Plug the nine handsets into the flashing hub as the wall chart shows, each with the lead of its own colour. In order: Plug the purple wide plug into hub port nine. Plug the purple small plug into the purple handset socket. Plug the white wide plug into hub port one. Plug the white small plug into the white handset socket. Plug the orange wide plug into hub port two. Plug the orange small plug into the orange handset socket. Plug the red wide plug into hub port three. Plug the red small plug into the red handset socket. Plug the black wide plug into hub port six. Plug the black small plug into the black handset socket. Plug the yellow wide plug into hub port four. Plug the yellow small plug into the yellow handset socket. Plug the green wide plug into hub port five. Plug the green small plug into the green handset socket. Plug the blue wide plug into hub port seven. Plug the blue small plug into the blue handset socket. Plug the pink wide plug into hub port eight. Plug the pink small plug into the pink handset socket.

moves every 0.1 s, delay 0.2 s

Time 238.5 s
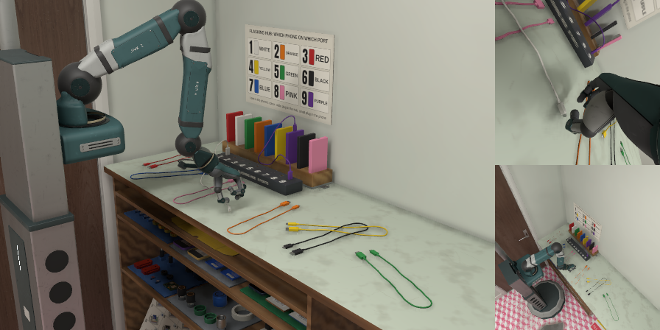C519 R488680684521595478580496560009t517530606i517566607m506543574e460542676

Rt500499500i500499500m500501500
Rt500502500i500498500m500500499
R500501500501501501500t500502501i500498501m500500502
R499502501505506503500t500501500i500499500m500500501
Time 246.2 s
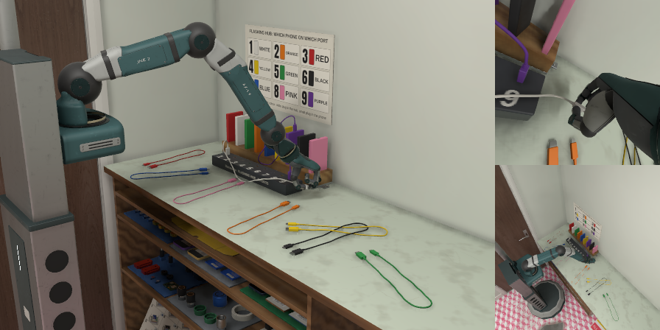C519 R547679703502600501597498526000t518538606i520554608m507545563e466558678

R512497487493492498500
R510499489493493498500
R508500491494493497500
R507500492494494497500
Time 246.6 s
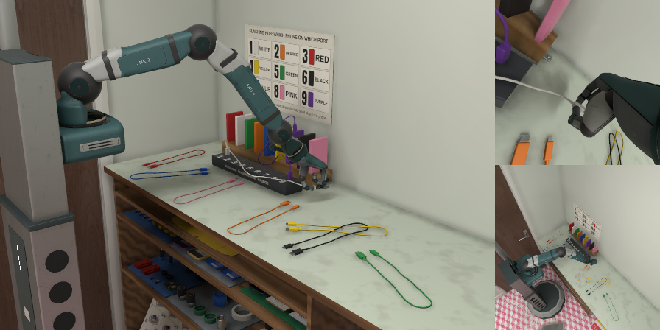C519 R552678698506599491593498536000t518538606i519554607m507545563e467559676

R506500493494494497500
R506500493495494498500
R504501496496496498500
R501501500498497499500
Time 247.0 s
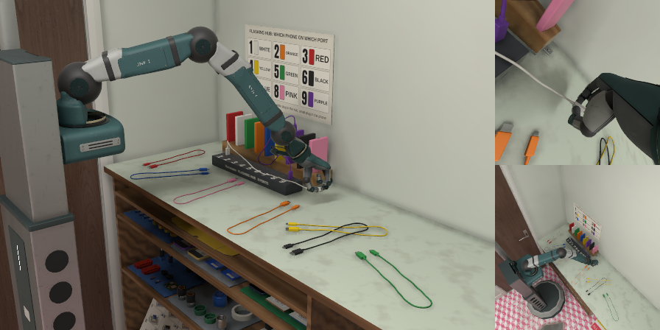C519 R555678694511598483589497545000t518538606i519554607m507545563e468561674

R496501506501501501500
R492502510504504502500
R491502513505504502500
R491502514504504502500
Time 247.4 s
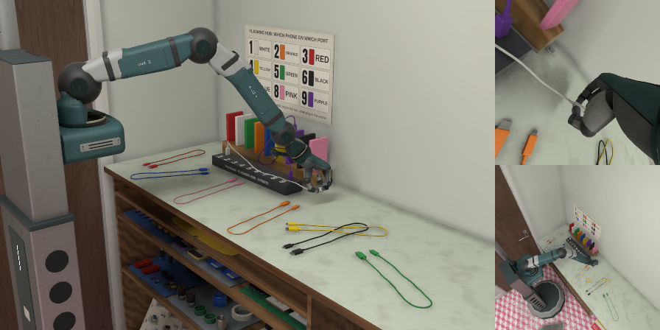C519 R554679696511598484589498545000t518538606i519554607m507545563e468561675

R491501513504503502500
R491501513
R491501513502500501500
R491501513502500501500
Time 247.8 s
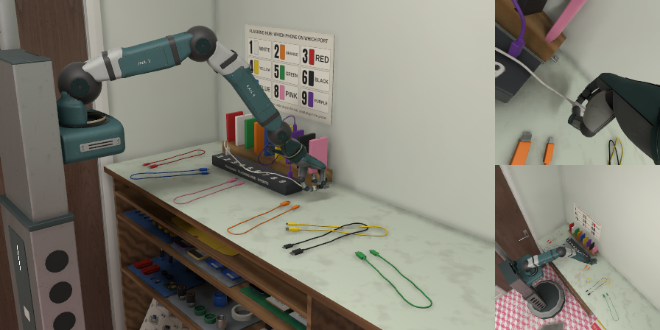C519 R551680701508599488591498542000t518538606i519554607m507545563e467560677

R490501513502500501500
R491501511502500501500
R495501507501500501500
hold
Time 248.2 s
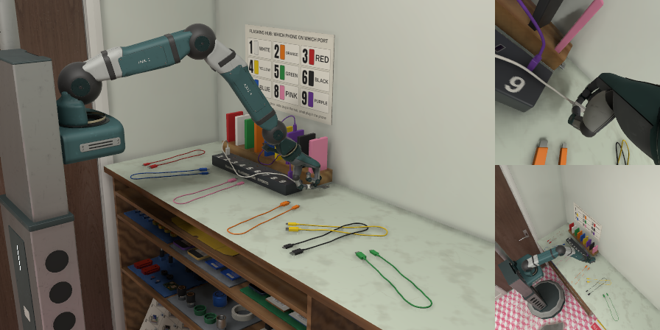C519 R547680706507599491591498542000t518538606i519554607m507545563e466559680

hold
hold
Rt501504498i501496498
Rt500499500i500499500
Rt500498500i500502500
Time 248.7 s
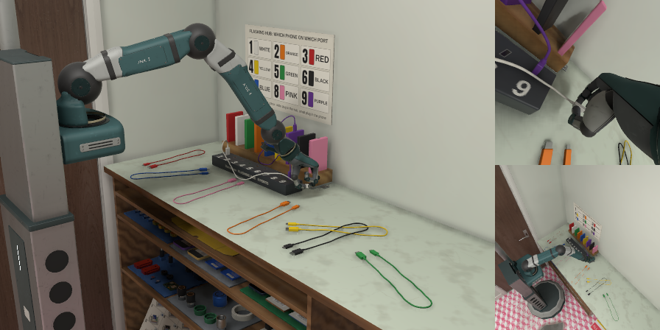C519 R546680707506599492591498541000t518538606i519554607m507545563e466559681

Rt500496500i499504500
Rt500491500i499512499m500499503
Rt499488500i498514499m500499506
Rt500492500i499510500
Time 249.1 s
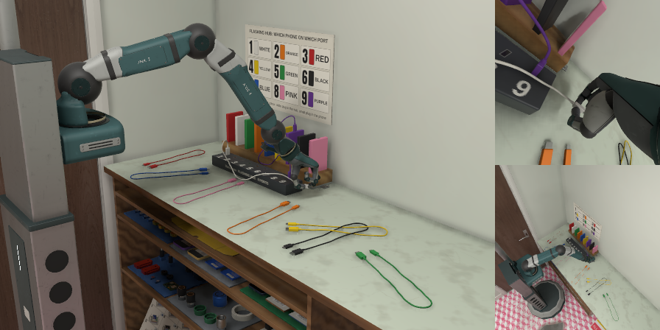C519 R546680708506599492591498541002t518534606i518557608m507545563e466559681

Rt499497501i499503501m500500506
R500497499m500500505
R500492498t500501500i500499500m500499505
R500488497500501500500
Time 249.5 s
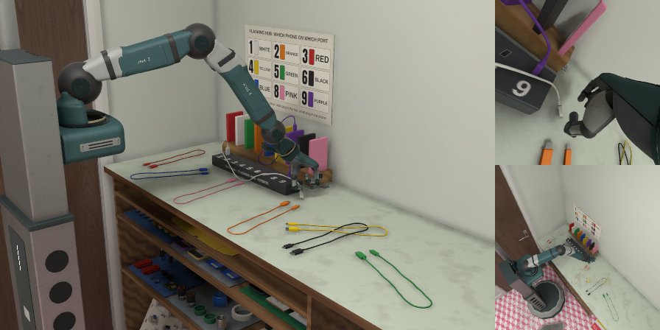C519 R546680707506599492591498541016t517525606i517569608m507544570e466559681

R500487497
R500488497
R501488496500501500500
R501491497
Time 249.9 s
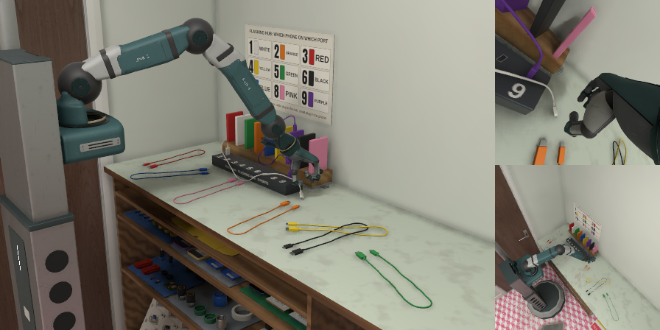C519 R546675706506599492591498541015t517526606i517568607m507543574e465555680

R500495498
hold
hold
hold
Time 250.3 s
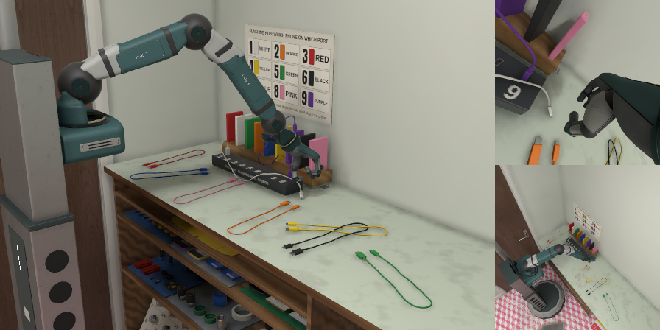C519 R546672705506599492592498540015t517526606i517568607m507543574e464552679

R500505504496496504500i500499500
R499509508493492508500t500503499i500497499m500500498
R498511509491490510500t500501500i500499500m500500501
R497511509491489510500t500503499i500498499m500500499
R498511509492489509500t500499500i500500501m500500501
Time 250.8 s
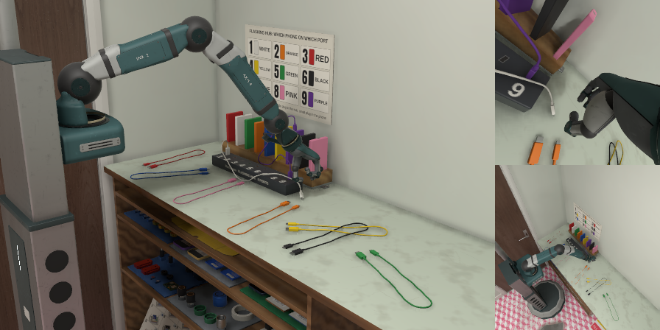C519 R546675707499599485588508547013t517527606i517566607m507543573e465556681

R498511509493490509500t500502500i500498500m500500499
R498512509493490509500t500501501i500499501m500500501
R497512507494490509500t500501500i500498499
R497511503496494506500t500500501i500500501
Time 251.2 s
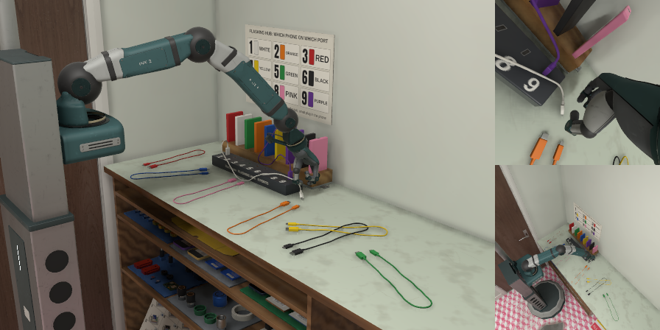C519 R544680710489595472577526558011t517528606i517565607m507543573e466565684

R498510500t500501499i500498499m500501500
R499509498t500499500i500500501
R499508497500500500500t500501500
R499507497m500500501
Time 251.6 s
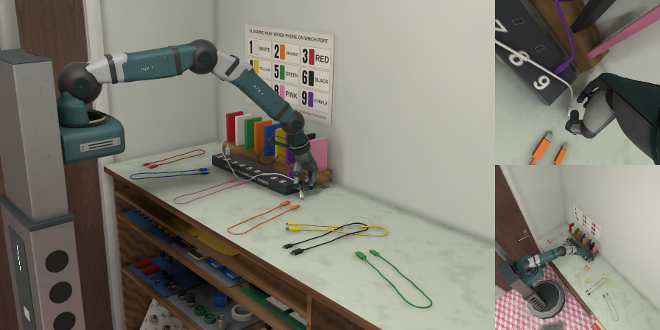C519 R543684711484593467571534562010t517529606i518565608m507543574e467571685

R499507497
hold
hold
R500500500t501505500i501494499
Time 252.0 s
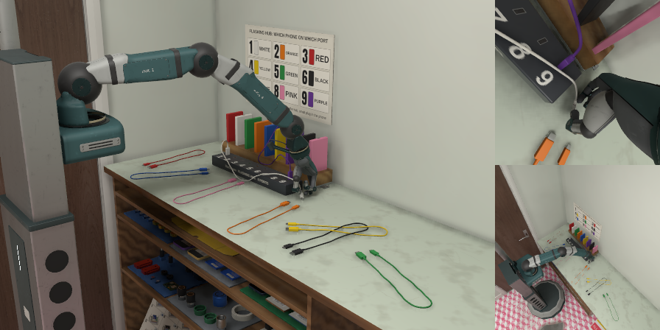C519 R543687710484593466571534562009t517530606i518564608m507544574e468573684

hold
Rt500504500
Rt500497500i499500500
Rt500499499i500499499m500500499
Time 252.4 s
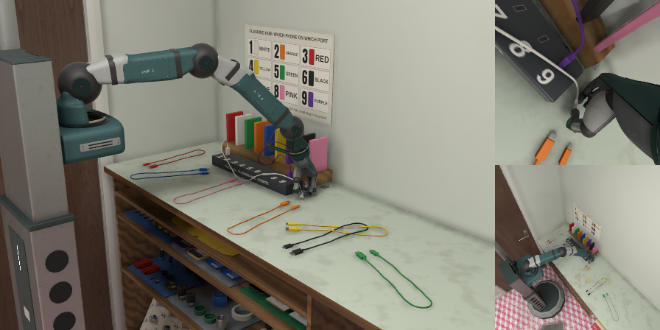C519 R543687710484593466571534562004t518533606i518561608m507544574e468573684

Rt500501499i500498499m500500497
Rt500503499i500497499
Ri500497499m500500497
Rt500503499i500497499m500500497
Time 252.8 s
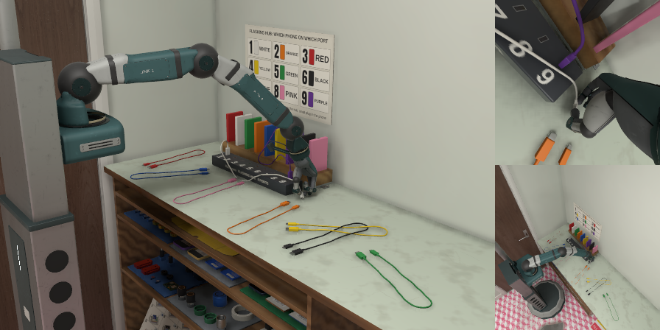C519 R543687710484593466571534562004t518532606i518559607m507544573e468573684

Rm500500497
Rm500500497
Ri500498500
Rt500501500i500499500m500500501
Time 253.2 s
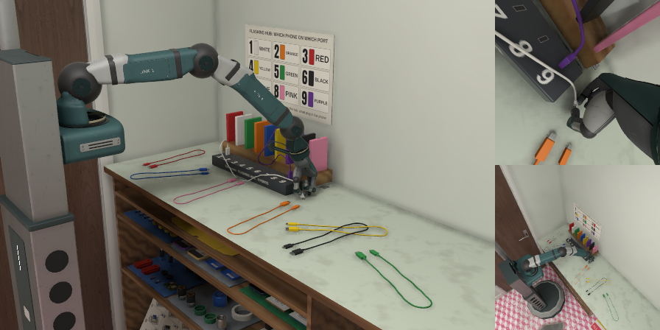C519 R543687710484593466571534562002t518534606i518558607m507544570e468573684

Rt500499500i500501500
Rt500496500i500503499
Rt500496501i500503500
Rt500497500
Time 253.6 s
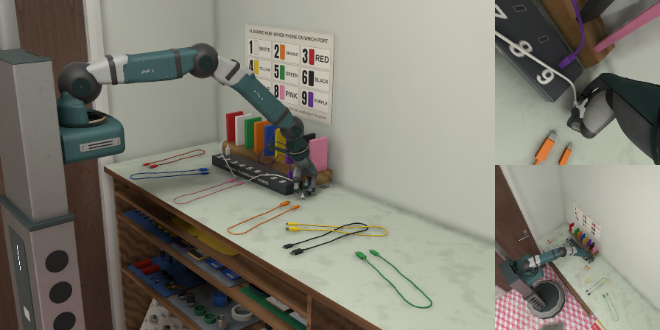C519 R543687710484593466571534562002t517533606i518558607m507544569e468573684

Rt500499500i499503501m500500502
Rm500500503
Rm500500504
Ri500501500
